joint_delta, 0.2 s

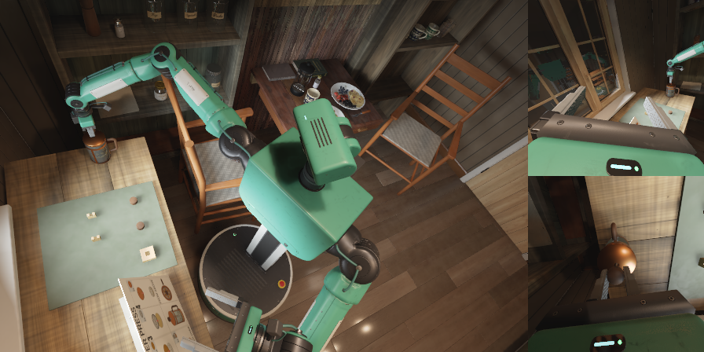R joints 53 99 -87 72 106 -60 -12, 307 -841 192, -1 -2 -100, 31 95 -2, 28. L joints 42 14 -9 133 -111 77 -22, 490 47 615, 40 -91 -7, -85 -34 -40, 110. Torso joints 753. Base. Camera 565 76 1311, -52 -22 -83, -67 70 24

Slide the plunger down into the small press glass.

R493490488492508517496493 L500500500501500500500500 B500500500
